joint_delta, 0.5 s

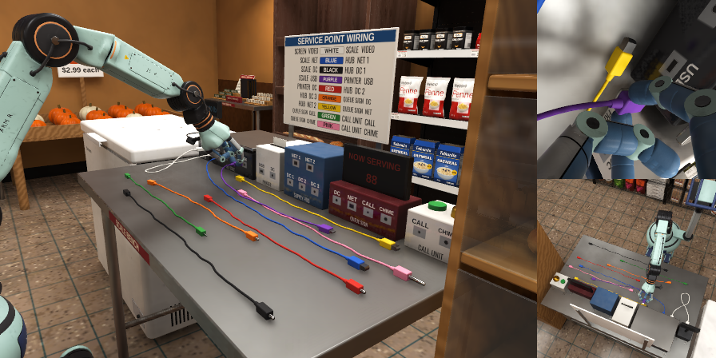R joints -8 11 93 -15 27 20, 645 65 862, 59 -1 -81, 81 -1 59, 22, tips 0 28 101, 14 3 143, -14 3 143. Torso joints 30. Base. Camera 40 -943 1153, 56 78 -28, 81 -59 1

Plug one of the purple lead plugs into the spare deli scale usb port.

R458536479394491628485t500500500i480498489m520498489 B500500500
